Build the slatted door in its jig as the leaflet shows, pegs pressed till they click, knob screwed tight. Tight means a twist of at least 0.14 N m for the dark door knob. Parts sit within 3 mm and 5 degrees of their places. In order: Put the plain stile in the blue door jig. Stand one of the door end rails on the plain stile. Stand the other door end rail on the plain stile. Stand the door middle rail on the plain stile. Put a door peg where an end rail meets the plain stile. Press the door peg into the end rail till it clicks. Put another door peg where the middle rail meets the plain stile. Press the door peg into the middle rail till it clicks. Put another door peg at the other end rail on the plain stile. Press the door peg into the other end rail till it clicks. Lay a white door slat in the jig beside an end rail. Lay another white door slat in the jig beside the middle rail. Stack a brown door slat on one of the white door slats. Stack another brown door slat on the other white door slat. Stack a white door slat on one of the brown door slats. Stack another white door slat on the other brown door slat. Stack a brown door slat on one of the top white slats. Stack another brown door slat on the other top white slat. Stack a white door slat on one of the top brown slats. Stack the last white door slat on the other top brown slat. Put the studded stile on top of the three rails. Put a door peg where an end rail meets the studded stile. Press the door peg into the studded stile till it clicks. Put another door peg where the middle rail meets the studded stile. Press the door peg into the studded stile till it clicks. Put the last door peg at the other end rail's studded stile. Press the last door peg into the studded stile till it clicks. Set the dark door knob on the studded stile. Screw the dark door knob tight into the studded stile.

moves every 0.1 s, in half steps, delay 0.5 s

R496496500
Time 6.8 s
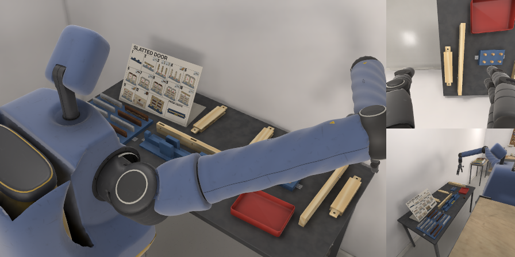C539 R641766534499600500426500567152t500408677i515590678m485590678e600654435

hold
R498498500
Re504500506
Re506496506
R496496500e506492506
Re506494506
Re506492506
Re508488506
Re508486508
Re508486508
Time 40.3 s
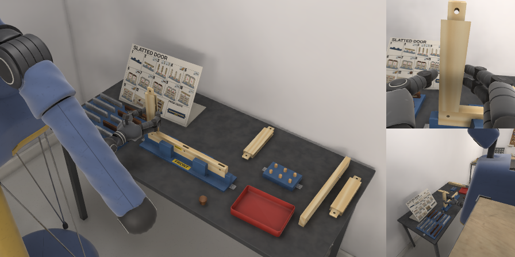C539 R454790624558500582582500442059t500458676i515540678m485540678e457763465

R466498446496500498500
R476498440488500494500e482474440
R508500442470498486500e506448436
R542504446454496476500e556414456
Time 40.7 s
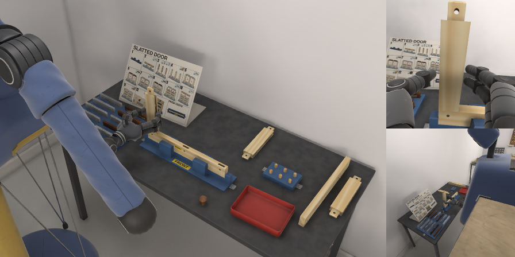C539 R454790623558500582582500442062t500457676i515541678m485541678e457763465

R574502458440492470500e596384478
R592504468434490466500e602372484
R600502476432486464500e598364488
R600500484432480464500
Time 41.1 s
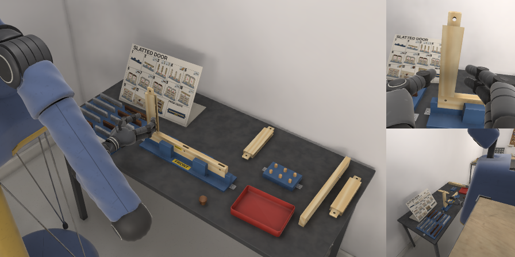C539 R448791612558504582582494443062t500457677i515541678m485541678e454760457

R600498494432476464500
R600498504434472464500
R598498512438470464500
R594498516442466466500
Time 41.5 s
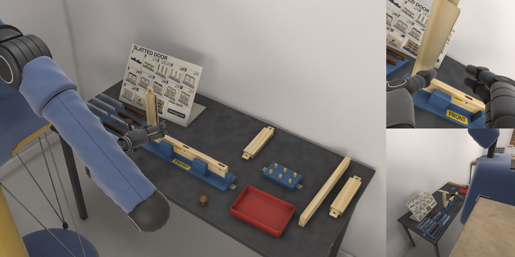C539 R467793603556528578578449463062t500457677i515541678m485541678e474733450

R590500520444464470500
R588502520446462472500
R586506522448460474500
R586508522448458476500
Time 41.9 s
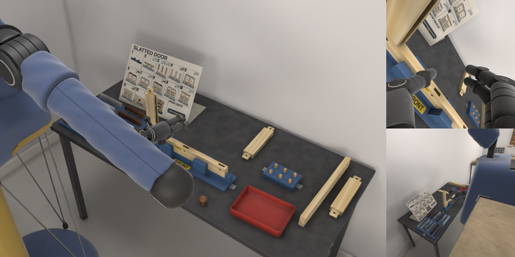C539 R488794604552548570562422507062t500457677i515542678m485541678e488709451

R588512520446456478500
R590516518444452480500
R594518518444448484500
R594520516444444488500
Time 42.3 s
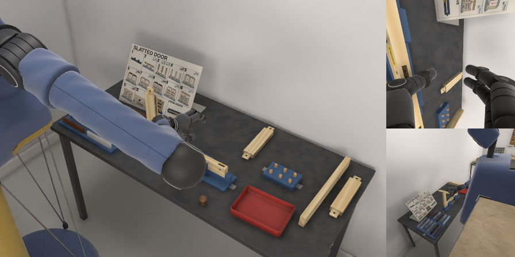C539 R505796608548560563539420546062t500457677i515542678m485541678e493697453

R592520516444444492500
R590518516444442498500e536536608
R588516518446442502500
R588512518448440506500
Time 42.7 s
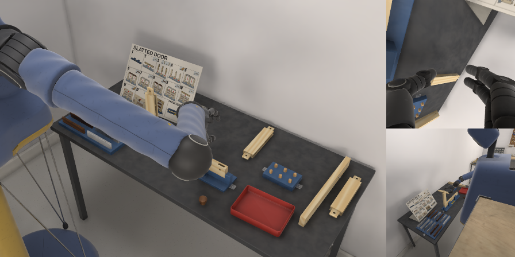C539 R524800612541575553505440580062t500457677i515542678m485541678e497696459

R582510520452444510500
R574512520458448512500
R566518520462450514500
R556530516468456514500e516492660
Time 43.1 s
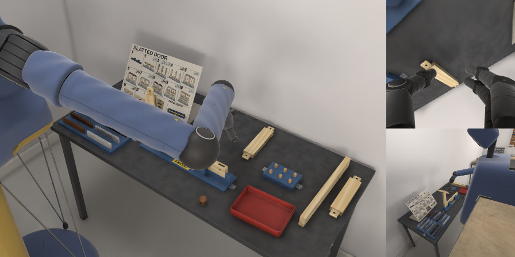C539 R546806615525591533461478590062t500457677i515542678m485541678e504704481

R544544514474464512500e512478652
R528542508484478506500e508476610
R510534504e504488562
R500520498e502496528
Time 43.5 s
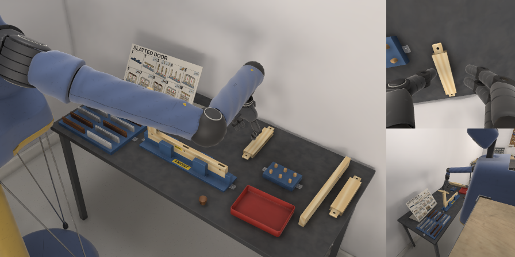C539 R563809618507599512430497571062t500457677i515542678m485541678e510707511

R496508498e500502516
R496498500500500498500e498506514
hold
hold
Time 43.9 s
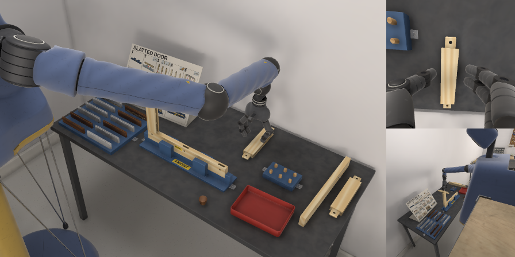C539 R569817619499600501419499558062t500457677i515542678m485541678e512703530

R508506514
R520514526498500500500
R528522540
R530528544
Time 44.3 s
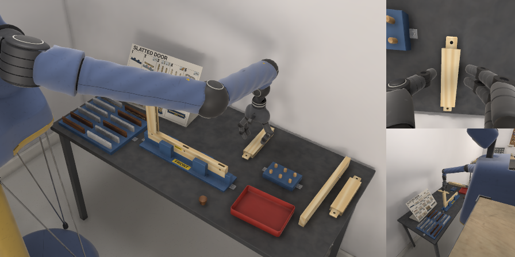C539 R569819619500600500418500558062t500457677i515542678m485541678e512702532

R520536532498500498500
R508538516
R500532504
R498524498t500505500i500496500m500496500
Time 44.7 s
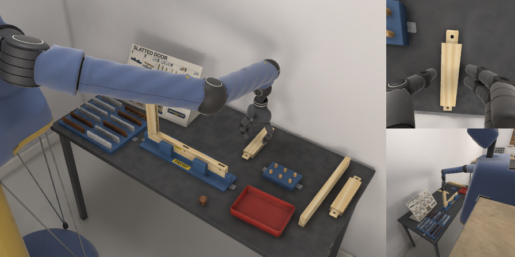C539 R573822624499600500418499558062t500457677i515542678m485541678e511703542

Ri500495500m500495500
R496500500t500506500m500495500
Rt500506500i500495500m500495500
R496496500t500506500i500495500m500495500
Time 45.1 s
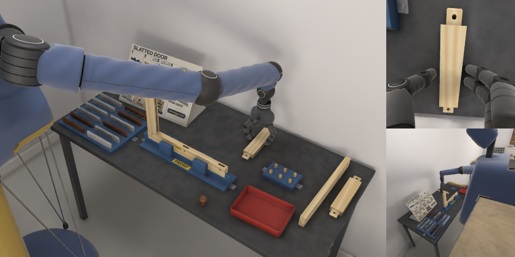C539 R577830629499600499418500558062t500457677i515542678m485541678e507707554

Rt500506500i500495500m500495500
Rt500501499i500499500m500499500
Rt500511497i500493499m500493499
Rt500520493i500485496m500485496
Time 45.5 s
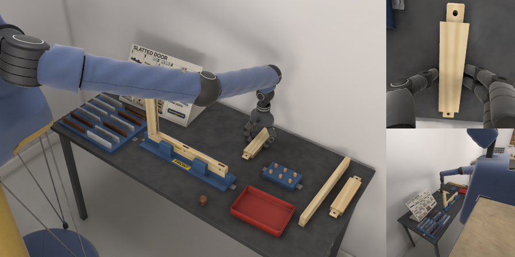C539 R577832629500600499418500558051t500463677i515537678m485537678e507708555

Rt500528490i500479494m500479494
Rt500526491m500479494
Ri500479494m500478494
hold
hold
